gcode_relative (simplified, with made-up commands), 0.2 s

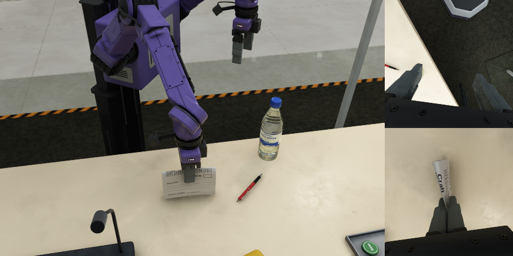R 478 -494 83, 0 0 -100, -55 83 0, 6. L 480 -95 273, 0 0 -100, 0 100 0, 94. Camera 794 -1143 821, -33 71 -62, 91 42 0

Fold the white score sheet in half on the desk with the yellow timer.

T1 G91 G1 X0.0 Y0.0 Z1.6 A0.0 B0.0 C0.0 S1.5
